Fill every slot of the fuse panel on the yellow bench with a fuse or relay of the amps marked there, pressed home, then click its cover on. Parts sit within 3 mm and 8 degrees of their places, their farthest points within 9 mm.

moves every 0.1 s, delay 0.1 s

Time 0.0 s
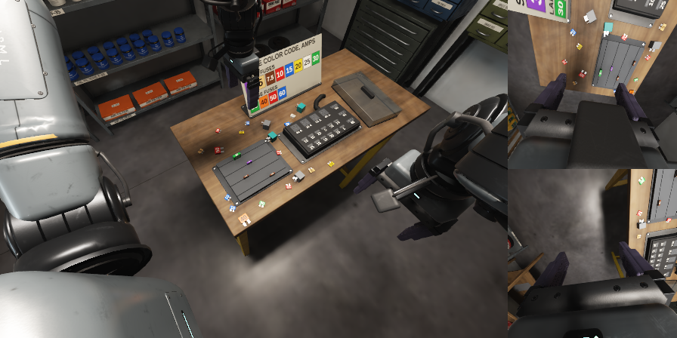C561 R560597280500600500446500584094e539500204 L492607369500600500554500416094e427519336

hold
R500499500 L500499500
R500495500e500495500 L500495500e500495500
R500490500e500489500 L500490500e500489500
R500485501e500484500 L500485501e500485500
R500481500e500482500 L500481500e500482500
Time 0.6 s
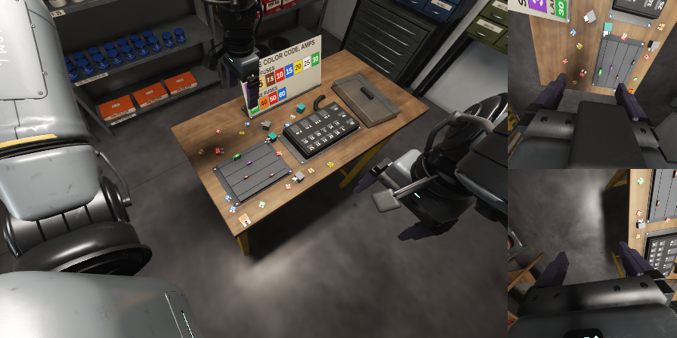C561 R554596278500600500447500585094e532499203 L489607368500600500553500415094e422518337

R500477500e499479499 L500477500e500479499
R500475500e499478499 L500475500e500477498
R500476500e499479499 L500476500e500478499
R500480500e500480500 L500481500e500481500
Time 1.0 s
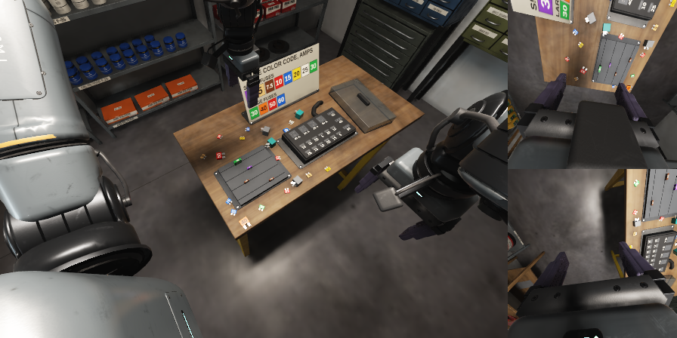C561 R563590278500600500446500584094e541494202 L496601367500600500554500416094e430513334

R500481500e500481500 L500482500e500481501
R500481500e500481500 L500481500e500480500
R500481500e500481500 L500481500e500481500
R500482500e500481500 L500482500e500481501
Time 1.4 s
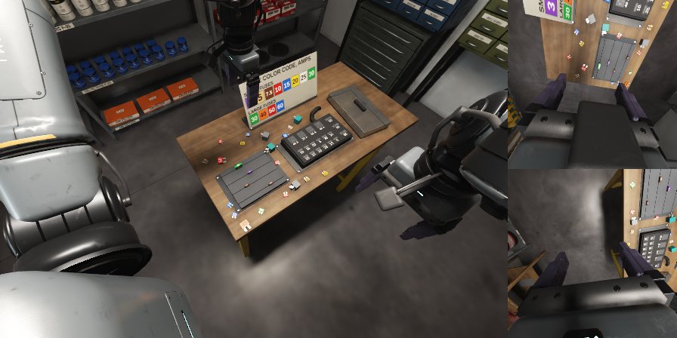C561 R561591279500600500445500584094e540494203 L494601368500600500555500416094e428513335

R500481500e500480500 L500480500e500480500
R500479500e500480500 L500479500e500479500
R500480500e500480500 L500480500e500480500
R500480500e500480500 L500480500e500480500
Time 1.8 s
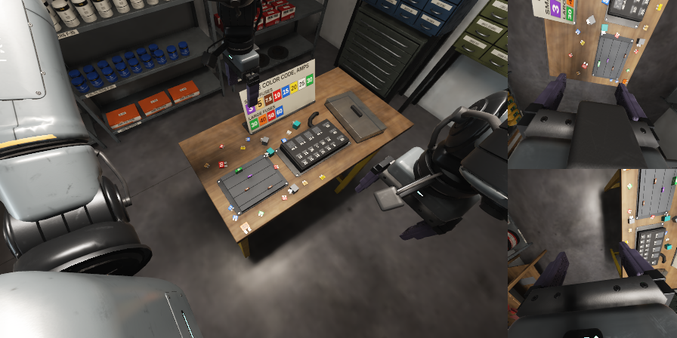C562 R561594280500600500445500583094e541498203 L493605368500600500555500417094e427517334

R500481500e500480500 L500481500e500481501
R500481500e500480500 L500481500e500480500
R500481500e500480500 L500481500e500480500
R500479500e500480500 L500479500e500480500
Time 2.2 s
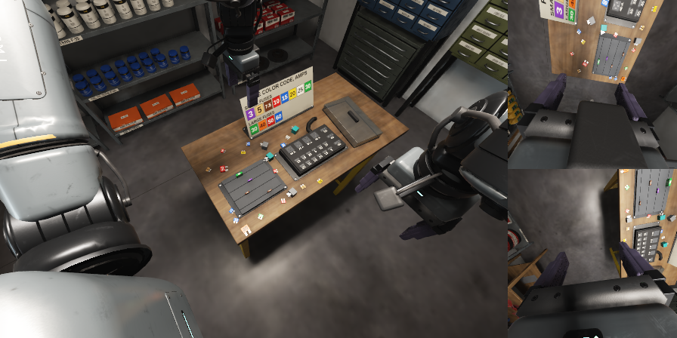C562 R558593277500600500446500584094e536496201 L491603367500600500554500416094e425515334

R500480500e500480500 L500480500e500480500
R500481500e501480500 L500481500e500480500
R500480500e500480500 L500480500e500480500
R500480500e500480500 L500480500e500481500
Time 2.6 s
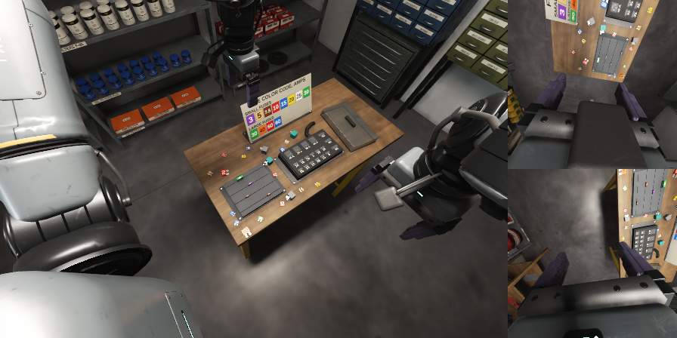C562 R562592281500600500445500584094e541496205 L494603369500600500555500416094e428515336

R500481500e500481500 L500481500e500481501
R500485500e502482501 L500485500e500482501
R500489500e502485502 L500489500e500485502
R500494500e501491501 L500494500e500492501
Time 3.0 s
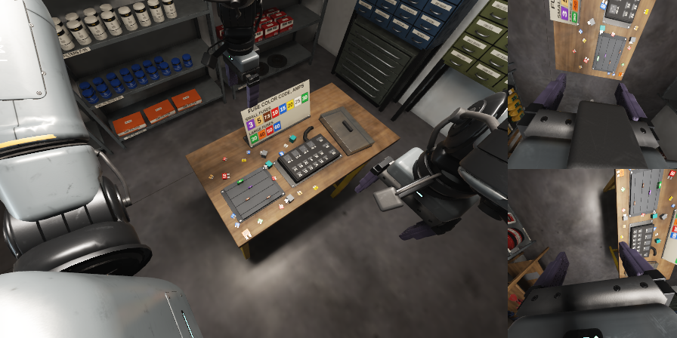C561 R556591278500600500446500584094e535494202 L489601367500600500554500416094e423513334

hold
hold
hold
hold
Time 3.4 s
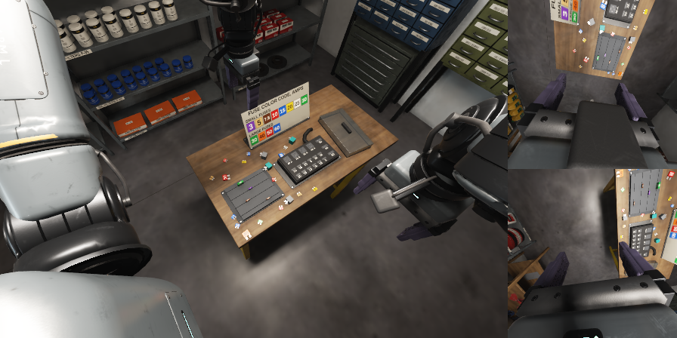C561 R560596280500600500445500584094e540499204 L493606369500600500555500416094e427518336

hold
B501499501
B504497506
B509494514
B515490521
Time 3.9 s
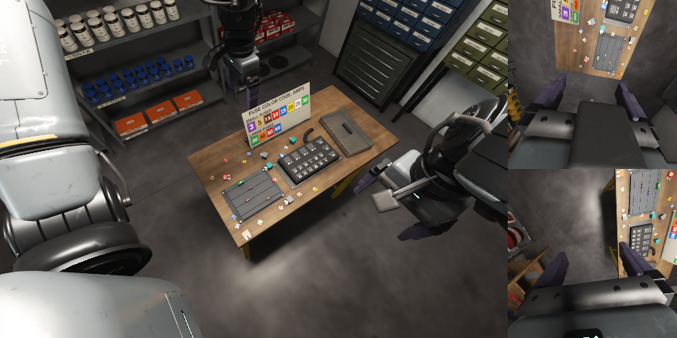C561 R561596281500600500444500583094e542499205 L492606369500600500556500417094e427518335

B520487528
B525484535
B530481543
B534478549
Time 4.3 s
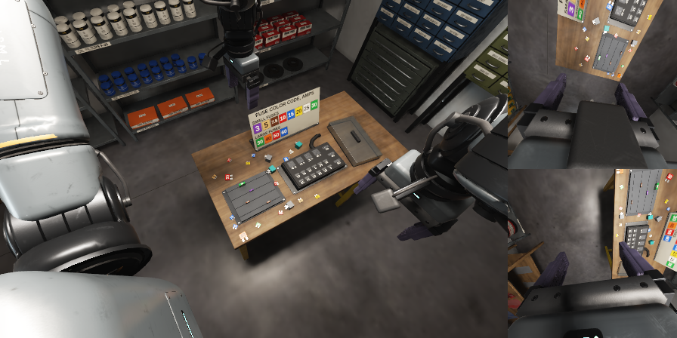C561 R562596284500600500442500581094e545499207 L490606369500600500558500419094e426518334

B538475554
B542473559
B546472564
B549470569
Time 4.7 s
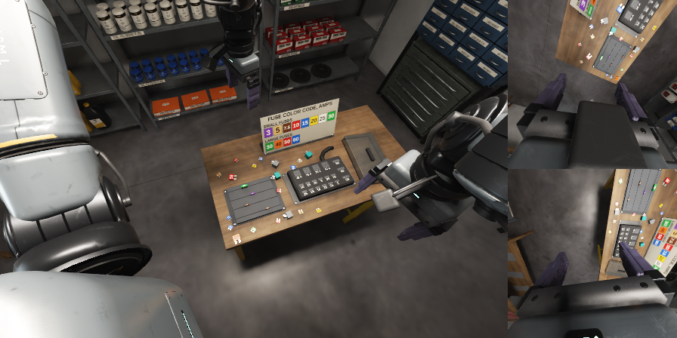C561 R561596288500600500441500581094e545499212 L489606373500600500559500419094e425518337

B552468573
B555467576
B557467578
B557466580
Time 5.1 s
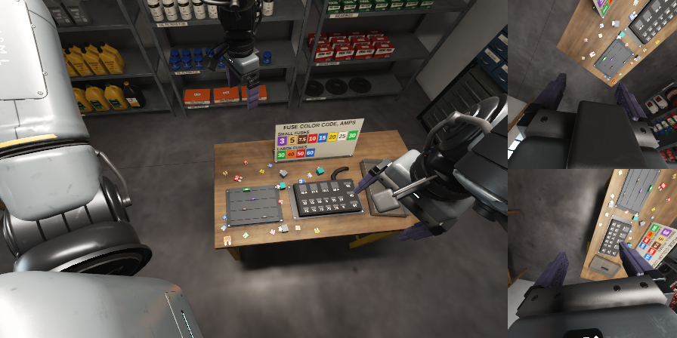C561 R563595283500600500439500580094e548498206 L489605367500600500561500420094e426518329

B558465581
B559465582
B559465581
B557466580
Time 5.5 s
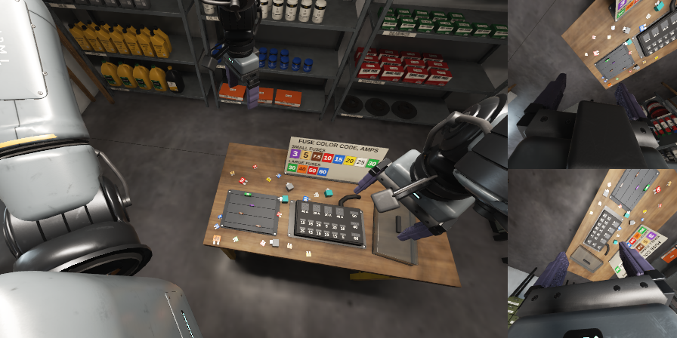C561 R563595287500600500439500580094e548498210 L489605371500600500561500420094e426517334

B556466579
B555467577
B553468573
B550470569
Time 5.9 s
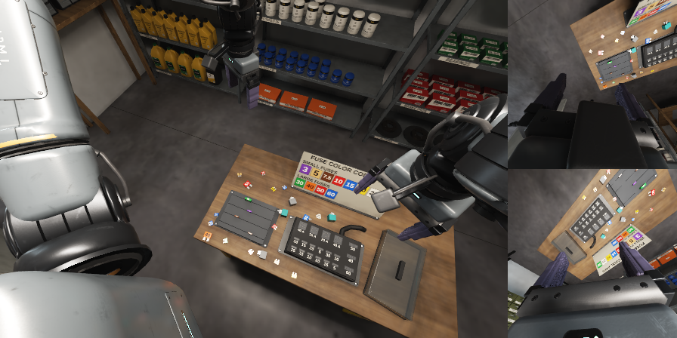C561 R566595283500600500440500580094e550498206 L493605368500600500560500420094e429517331

B546472566
B543474561
B539475555
B535477549
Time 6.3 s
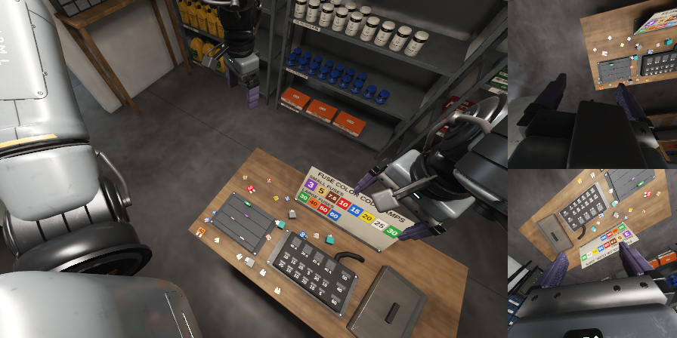C561 R560592283500600500442500582094e542495206 L489602369500600500558500418094e425515334

B530480543
B526483537
B521487530
B516490523
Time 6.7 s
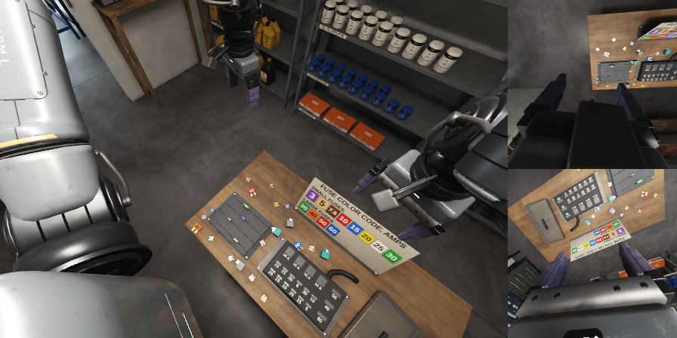C561 R561596281500600500444500583094e542499204 L492606368500600500556500417094e427518334

B511493516
B505496508
hold
hold
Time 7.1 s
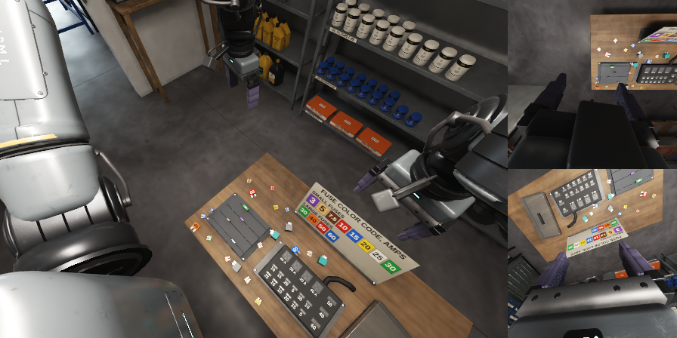C561 R562599279500600500445500584094e541502203 L494609368500600500555500416094e429522335

hold
hold
R500506498501510501460 L491509495500506500460
R501512495502522502460 L480520488500512500460
R501518491502533504460 L470530482500517500460
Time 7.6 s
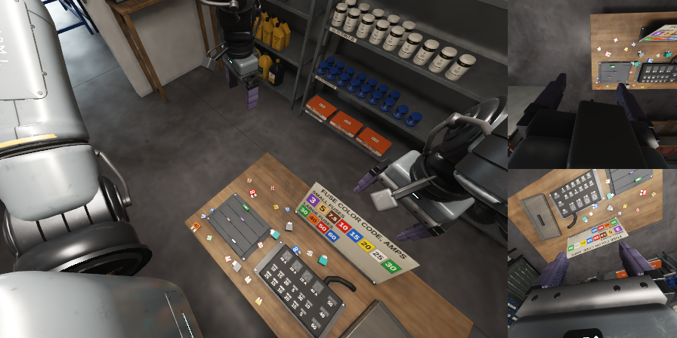C561 R562601279499600501455499589094e545504202 L491612366500600500549500413094e424524336

R501521491502541505500 L463536480500522500500
R501524490502544506500 L460540478500524500460
R501524490502544507460 L461540476500524500469e465524496
R501523490501544507472 L464540475500524500500e471513491
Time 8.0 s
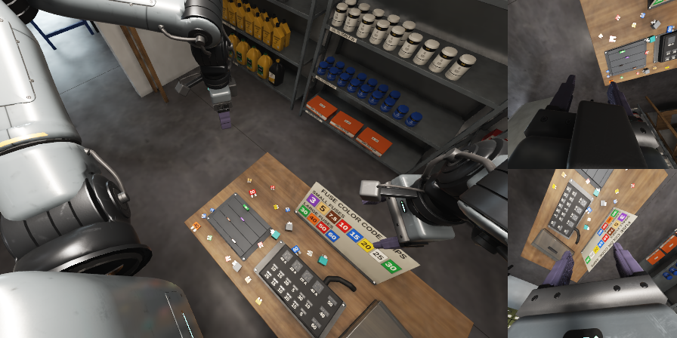C561 R562611274493600507516494599059e560510196 L475629357500600500518500402048e406535335

R501523490500544508500 L466541474500524501500
R501523490499544509500 L475543469500523501500
R502523490498544509500 L488544464500523500500
R502523491498543510500e524523487 L504541462500524500500
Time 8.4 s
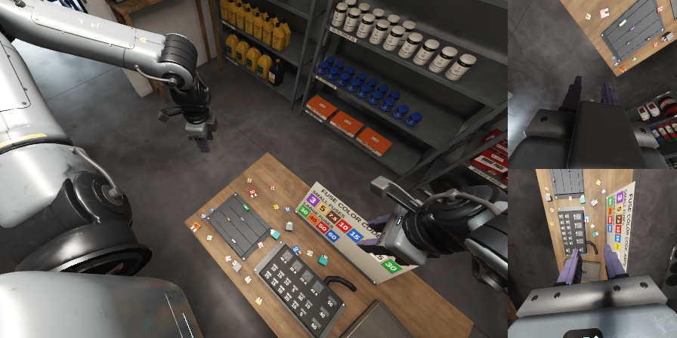C561 R563621270487598513575501567039e573520190 L463647344500600500481500402039e401540334

R501522491498541510500e522522486 L516536463500522500500
R501515493498528507500e514516490 L516522475500514500500
R500507497499513504500 L509509488500507501500
R499503500500506502500 L505503496500504500500
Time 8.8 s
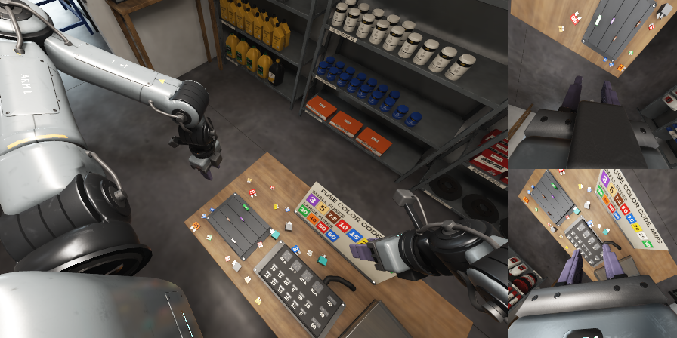C561 R563629267483597517597513522039e580527185 L468660331500600500455500411039e404558342

R500503499499505502500 L505504495500503500500
R500503499499505502500 L505504495500503500500
R501503498500506501500 L506504495500503500500
R500503498500506501500 L504503497500502500500
